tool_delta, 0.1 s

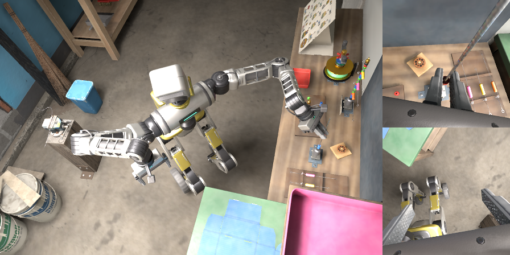R -339 1034 452, 0 100 0, -83 0 -56, 110. L 356 1173 633, 58 70 -41, -58 0 -82, 12. Base. Camera 1388, -16 84 52, 98 19 0

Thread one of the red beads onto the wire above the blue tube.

R500500500 L469500530500500500497 B500500500
